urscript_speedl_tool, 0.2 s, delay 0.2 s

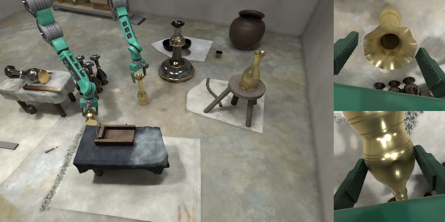R -578 1031 906, -23 97 -9, -91 -24 -33, 82. L -222 892 1152, 0 100 0, -64 0 -77, 104. Base. Camera 1168, -1 74 67, 100 1 0

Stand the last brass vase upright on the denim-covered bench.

speedl(in_tool([0.000, 0.000, 0.000, 0.00, 0.00, 0.00]), a=5) # right
rq_move(77) # right
speedl(in_tool([0.000, -0.002, 0.008, 0.00, 0.00, 0.00]), a=5) # left
rq_move(0) # left
set_base([0.000, 0.000, 0.00])
